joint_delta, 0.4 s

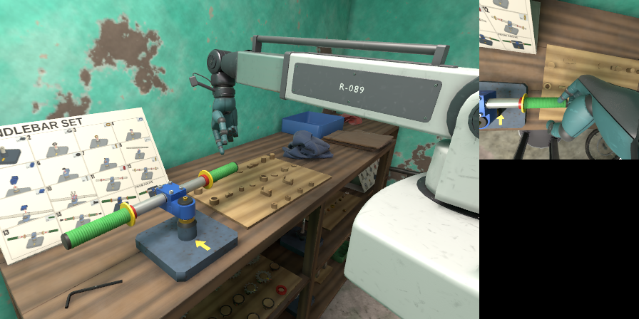R joints -8 93 135 6 -105 30, 586 128 189, -72 27 -64, 60 -23 -77, 23, tips 15 19 122, 15 76 123, 6 36 87, -8 31 78, -18 32 70. Torso joints 687. Base. Camera -58 510 433, 77 -53 -36, -56 -83 2

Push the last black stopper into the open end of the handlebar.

R470490509468521348499t500499500i500500500m500500500r500500499l500501500 B500500500
